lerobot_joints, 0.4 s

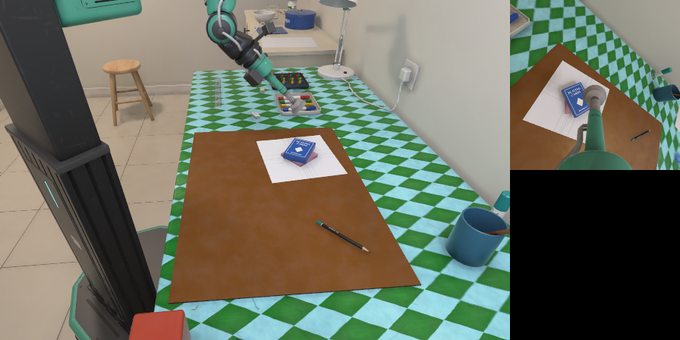R joints 49 42 39 103 0 -47 135, 371 -352 161, 46 -52 -72, -19 -85 49, 40. Torso joints 878. Camera -287 -741 514, 62 51 -59, 63 -77 0
{"j1.pos": 48.5, "j2.pos": 42.3, "j3.pos": 38.6, "j4.pos": 102.9, "j5.pos": 0.0, "j6.pos": -47.4, "j7.pos": 135.1, "grip.pos": 100, "t1.pos": 877.9}

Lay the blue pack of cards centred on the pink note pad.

{"j1.pos": 48.4, "j2.pos": 40.9, "j3.pos": 39.9, "j4.pos": 104.4, "j5.pos": 0.2, "j6.pos": -51.8, "j7.pos": 135.1, "grip.pos": 100, "t1.pos": 877.9}
